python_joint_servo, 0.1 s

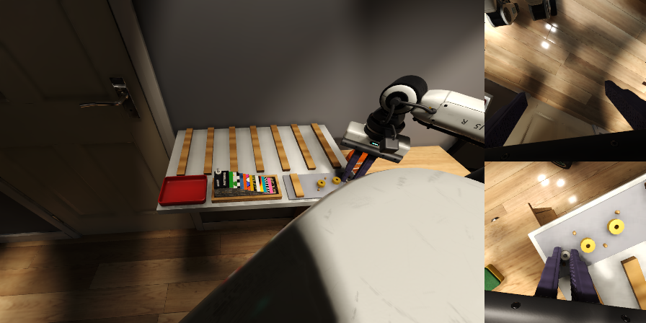R joints 100 124 -102 125 -97 90 -107, 198 -521 20, 0 0 -100, 95 32 0, 15. L joints 136 49 -112 104 121 -98 51, 405 245 254, 0 0 -100, 0 100 0, 128. Torso joints 357. Base. Head -40 46. Camera 131 -52 457, 53 -45 -72, -65 -76 0
right.servo_j([1.754, 2.161, -1.786, 2.178, -1.691, 1.577, -1.865])
right.gripper.move(0.015)
left.servo_j([2.376, 0.860, -1.947, 1.809, 2.119, -1.706, 0.888])
left.gripper.move(0.128)
torso.move(0.357)
base.move(0.000, 0.000, 0.000)
head.move(-0.706, 0.801)

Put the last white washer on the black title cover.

right.servo_j([1.776, 2.158, -1.747, 2.186, -1.667, 1.632, -1.858])
right.gripper.move(0.009)
left.servo_j([2.377, 0.860, -1.947, 1.808, 2.120, -1.707, 0.887])
